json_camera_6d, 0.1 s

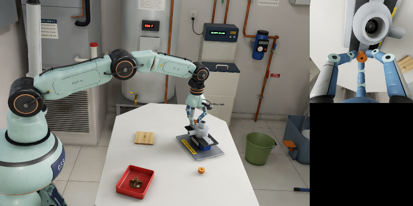R 187 85 1420, -1 88 47, -99 3 -10, 21, tips 0 -18 146, 17 10 146, -15 8 146. Base. Camera 807, 5 -89 -45
{"arm": {"position": [0.187, 0.085, 1.420], "rotation": [0.101, 0.467, -0.878, -0.995, 0.034, -0.096], "gripper": 0.021, "thumb": [0.000, -0.018, 0.146], "index": [0.017, 0.010, 0.146], "middle": [-0.015, 0.008, 0.146]}, "base": [0.000, 0.000, 0.000]}

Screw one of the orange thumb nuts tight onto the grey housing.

{"arm": {"position": [0.187, 0.088, 1.420], "rotation": [0.096, 0.467, -0.879, -0.995, 0.032, -0.092], "gripper": 0.006, "thumb": [0.000, -0.008, 0.142], "index": [0.004, 0.002, 0.139], "middle": [-0.003, 0.002, 0.140]}, "base": [0.000, 0.000, 0.000]}
